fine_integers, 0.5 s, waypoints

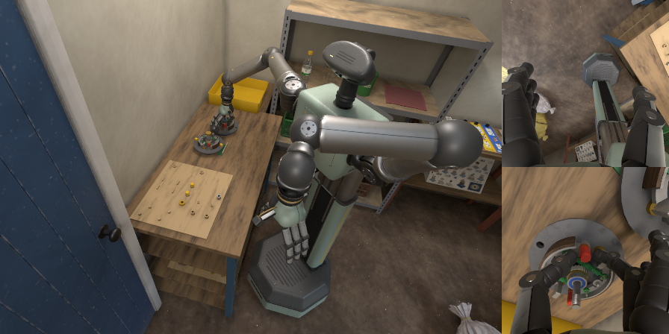R 122 -743 79, 4 0 -100, 100 -4 4, 20, tips 0 -20 144, 23 85 142, 0 18 146, -23 85 141. L 493 265 508, 0 0 -100, 0 -100 0, 126, tips 0 76 145, 23 -74 147, 0 -74 147, -23 -74 147. Base. Camera 809 546 1135, -42 -58 -70, -85 52 8
12203,-74287,7873,22470,21564,461,1973,0,-1970,14438,2303,8521,14154,0,1774,14615,-2303,8511,14144,49343,26471,50835,-31408,-1,37,12610,0,7573,14486,2303,-7404,14655,0,-7404,14655,-2303,-7404,14655,0,0,0

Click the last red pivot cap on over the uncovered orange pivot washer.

12393,-74338,9877,22669,21765,22,929,0,-1440,14482,2303,10221,12954,0,1111,14692,-2303,10311,12944,49347,26484,50833,-31401,-2,38,12610,0,7573,14486,2303,-7404,14655,0,-7404,14655,-2303,-7404,14655,-3,-1,-2
